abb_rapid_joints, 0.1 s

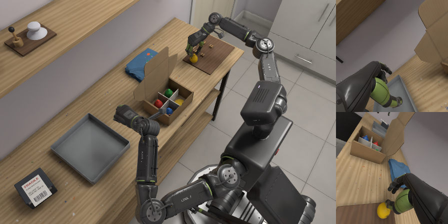R joints 113 53 -112 57 139 -75 -63, 568 -363 905, 2 5 -100, 48 87 6, 23, tips 15 28 124, 24 66 125, 7 66 126, -10 41 66, -21 39 60. L joints 109 67 -84 117 63 -65 51, 529 254 999, 41 -4 -91, -90 11 -42, 49, tips 15 -3 124, 15 -90 125, 6 -43 74, -10 -40 66, -22 -39 60. Torso joints 232. Base. Camera -9 693 2015, 33 -47 -82, -80 -61 3
T_ROB_R: MoveAbsJ [113.3,52.8,-112.2,56.7,138.7,-74.8,-62.7], vmax, fine, tool0;
T_ROB_R: g_MoveTo 23.5;
T_ROB_R: Set_thumb [15.1,27.6,124.3];
T_ROB_R: Set_index [24.0,66.0,125.4];
T_ROB_R: Set_middle [6.6,66.1,125.7];
T_ROB_R: Set_ring [-9.6,40.7,66.3];
T_ROB_R: Set_little [-21.5,38.7,59.6];
T_ROB_L: MoveAbsJ [109.4,66.7,-84.0,117.4,62.7,-64.6,50.7], vmax, fine, tool0;
T_ROB_L: g_MoveTo 48.5;
T_ROB_L: Set_thumb [15.0,-3.3,124.2];
T_ROB_L: Set_index [15.4,-90.4,125.2];
T_ROB_L: Set_middle [6.3,-43.3,73.9];
T_ROB_L: Set_ring [-10.1,-40.0,65.8];
T_ROB_L: Set_little [-21.5,-39.4,59.8];
Set_torso [232.3];
Set_base [0.0,0.0,0.0];

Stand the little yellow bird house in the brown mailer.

T_ROB_R: MoveAbsJ [111.2,49.9,-111.9,47.4,139.2,-78.3,-66.9], vmax, fine, tool0;
T_ROB_R: g_MoveTo 23.3;
T_ROB_R: Set_thumb [15.2,27.6,124.3];
T_ROB_R: Set_index [23.9,66.0,125.4];
T_ROB_R: Set_middle [6.6,66.2,125.7];
T_ROB_R: Set_ring [-9.6,40.8,66.3];
T_ROB_R: Set_little [-21.3,38.7,59.6];
T_ROB_L: MoveAbsJ [109.5,66.7,-84.0,117.4,62.8,-64.6,50.7], vmax, fine, tool0;
T_ROB_L: Set_thumb [15.1,-3.3,124.2];
T_ROB_L: Set_index [15.3,-90.1,125.9];
T_ROB_L: Set_middle [6.3,-43.6,73.6];
T_ROB_L: Set_little [-21.1,-39.5,59.2];
Set_base [0.1,-0.1,0.0];
